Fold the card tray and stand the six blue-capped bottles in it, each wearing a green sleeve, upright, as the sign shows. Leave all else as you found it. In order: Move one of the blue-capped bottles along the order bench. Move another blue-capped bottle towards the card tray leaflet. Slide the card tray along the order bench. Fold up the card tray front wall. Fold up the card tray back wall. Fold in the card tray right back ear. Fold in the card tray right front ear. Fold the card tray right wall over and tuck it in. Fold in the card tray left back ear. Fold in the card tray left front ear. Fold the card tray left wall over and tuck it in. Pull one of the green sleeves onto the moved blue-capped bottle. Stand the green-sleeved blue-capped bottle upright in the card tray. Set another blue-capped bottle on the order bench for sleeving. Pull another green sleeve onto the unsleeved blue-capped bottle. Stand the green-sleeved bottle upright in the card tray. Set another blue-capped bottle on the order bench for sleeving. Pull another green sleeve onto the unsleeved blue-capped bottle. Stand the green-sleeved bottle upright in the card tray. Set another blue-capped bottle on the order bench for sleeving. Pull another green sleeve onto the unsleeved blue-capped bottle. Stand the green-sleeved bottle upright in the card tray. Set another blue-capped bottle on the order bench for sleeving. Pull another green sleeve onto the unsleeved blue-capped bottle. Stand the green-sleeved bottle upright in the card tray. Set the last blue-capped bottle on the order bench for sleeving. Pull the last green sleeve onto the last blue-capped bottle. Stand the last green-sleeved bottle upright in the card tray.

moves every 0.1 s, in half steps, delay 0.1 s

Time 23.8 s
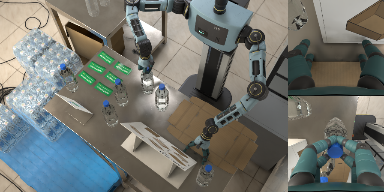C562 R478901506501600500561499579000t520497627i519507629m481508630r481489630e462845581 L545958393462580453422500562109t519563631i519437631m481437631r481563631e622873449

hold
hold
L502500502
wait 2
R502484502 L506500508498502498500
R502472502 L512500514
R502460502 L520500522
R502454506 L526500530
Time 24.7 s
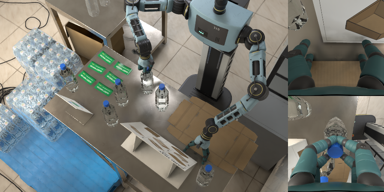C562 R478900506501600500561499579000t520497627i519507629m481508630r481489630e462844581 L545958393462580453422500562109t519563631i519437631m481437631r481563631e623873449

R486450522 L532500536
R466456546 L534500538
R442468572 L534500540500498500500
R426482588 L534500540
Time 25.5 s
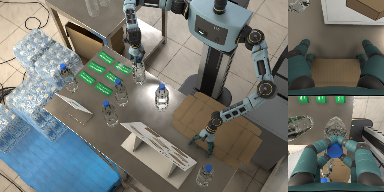C562 R464893521501600500561500579000t521497627i519507629m481504629r481491630e463846598 L553958404463580452421500562109t519563631i519437631m481437631r481562631e635872450

R494526512 L526502526
R502520504 L516500514
R504512500t497522484 L504490502
R504508502 L500476494500498498500
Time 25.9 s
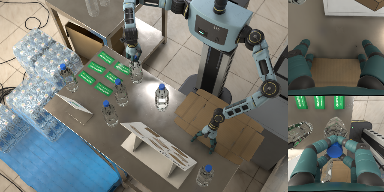C562 R461899525501600500561499579000t521497627i519507629m481504629r481491630e463848601 L557958408463580452421500562109t519563631i519437631m481437631r481562631e640872451

L508460492502488500500
R504498502 L522448494506478500500r500501500
L546444494508464502500
L568446494512456502500e538470504
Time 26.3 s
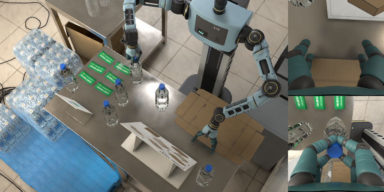C562 R461900525501600500561499579000t521497627i519507629m481504629r481491630e463849602 L558954407465580452419500558109t519563631i519437631m481437631r481562631e641870450

L590454492514448502500e548468508
L606460492516444502500
L618466490516438502500
L628468488518434500500
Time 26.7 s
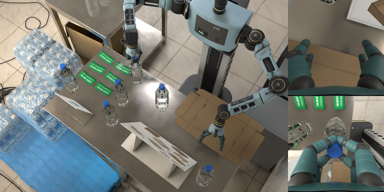C562 R461901525501600500561499579000t521497627i519507629m481504629r481491630e463849601 L571946405478584450405495532110t519563631i519437631m481437631r481563631e651864453

L634472488518432500500
L640476486520430500500
L642480486520428502500
L644484486520428502500
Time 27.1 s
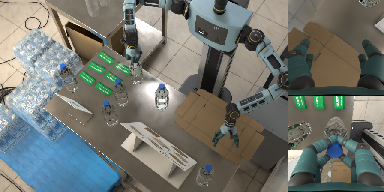C562 R461901525501600500561499579000t521497627i519507629m481504629r481491630e463849601 L589942404493588453400493501110t519563631i519437631m481437631r481563631e659862456

L644486486520428502500
L642490486520430500500
L636494486518432500500
L630498488518434500500
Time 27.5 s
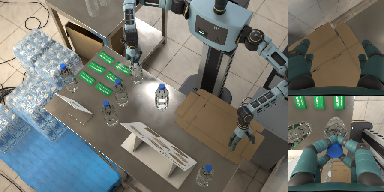C562 R461900525501600500561499579000t521497627i519507629m481504629r481491630e463849601 L611940402508592463407493464110t519563631i519437631m481437631r481563631e667859461

L620502488516440500500
L610504488514444502500
L594514490512452500500
L578520494512458500500
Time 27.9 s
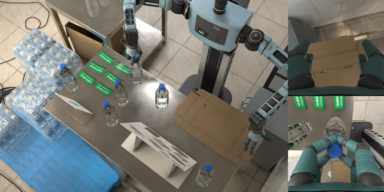C562 R461900525501600500561499579000t521497627i519507629m481504629r481491630e463849601 L630940400517595476424497435110t519563631i519437631m481437631r481563631e671858464

L552518498508472500500
L530510500504484500500
hold
hold
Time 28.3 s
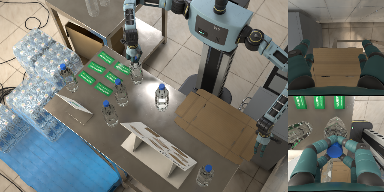C562 R461900525501600500561499579000t521497627i519507629m481504629r481491630e463849601 L640943399520597484437500422110t519563631i519437631m481437631r481563631e671858464

hold
L502498502
hold
hold
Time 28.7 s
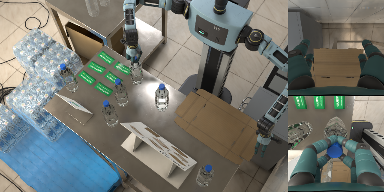C562 R461900525501600500561499579000t521497627i519507629m481504629r481491630e463849601 L641943399521597484438501421110t519563631i519437631m481437631r481563631e671858464

hold
R502494504
hold
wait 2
R504496502
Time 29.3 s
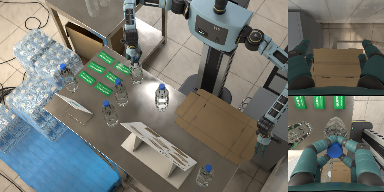C562 R461901525501600500561499579000t521497627i519507629m481504629r481491630e463849602 L641943399521597484438501421110t519563631i519437631m481437631r481563631e671858464

R504500502
hold
R502506502t498522485m500465469r500540468
Rt498514491i500472480m500474480r500530479
Rt498496500i500495496m500498496r500507495
Rt498482504i500514502m500516502r500489501
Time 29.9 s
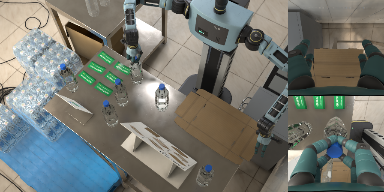C562 R461901525500600500561500579000t521497627i519507629m481504629r481491630e463849601 L641943399521597484438500421110t519563631i519437631m481437631r481563631e671858464

Rt498479504i500517502m500519502r500486501
Rt497478504i500519503m500520503r500486502
R500506502t497480503i500509501m500510501r500490501
Rt497483503i500502501m500503501r500494501
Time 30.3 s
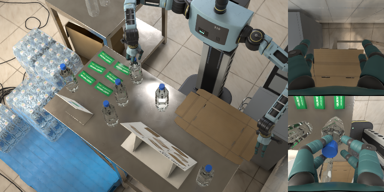C562 R462900525500600500561500579021t521484629i519521631m481521631r481477631e463849601 L641943399521597484438500421110t519563631i519437631m481437631r481563631e671858464

R498504502t497481502i500503500m500503500r500494500
R498478502t496483501e500490496
R500442504t498495500r500499500e502476498
R502412504t500507500r500503500e502470496
